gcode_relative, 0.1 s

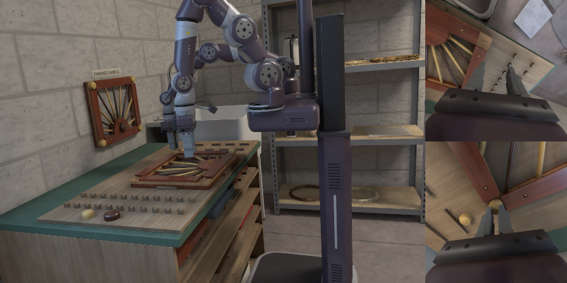R 551 -54 76, -1 0 -100, 24 97 0, 14. L 287 332 159, 1 0 -100, -30 96 0, 47. Base. Camera -188 1314 435, 36 -91 -22, -93 -35 -10

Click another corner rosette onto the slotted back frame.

T1 G91 G1 X0.0 Y0.1 Z-6.1
